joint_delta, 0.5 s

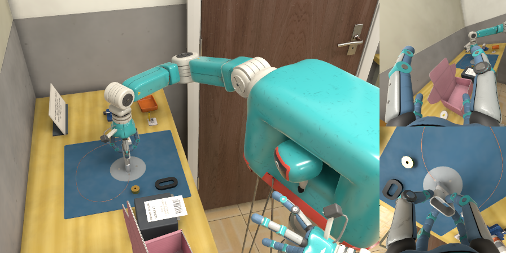R joints -4 71 6 109 -108 97 -53, 320 -533 91, 0 0 -100, -39 -92 0, 50, tips 0 -31 122, 16 0 123, 0 32 123, -15 0 123. L joints 25 40 -2 140 -99 54 -69, 370 117 382, 38 -92 -7, -83 -38 42, 126, tips 0 73 123, 73 0 123, 0 -73 123, -73 0 123. Torso joints 517. Base. Camera 752 407 996, -46 -63 -62, -80 59 0

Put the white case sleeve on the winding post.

R497497497499496496498485t500508497i487500493m500487497r512500494 B500500500
